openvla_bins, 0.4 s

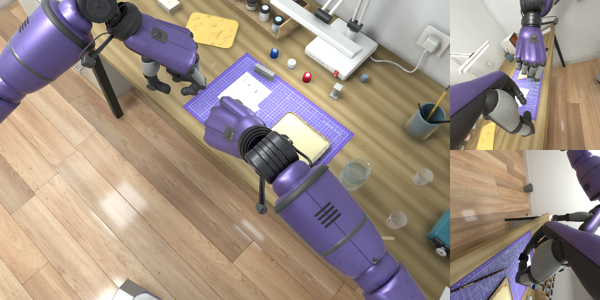R 54 -53 1143, 34 -15 93, -90 -32 28, 8, tips 30 58 195, 31 105 198, 11 79 109, -18 75 98, -39 73 89. L -139 -167 1133, 0 43 90, -99 -10 5, 11, tips 29 -55 196, 30 -109 198, 11 -76 130, -17 -70 116, -37 -68 105. Camera 1078, 1 -43 -90

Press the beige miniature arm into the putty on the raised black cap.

124 134 119 178 147 132 0 128 128 128 128 128 128 128 128 128 128 128 128 128 128 128 171 143 139 126 143 139 16 128 128 128 128 128 128 128 128 128 128 128 128 128 128 128
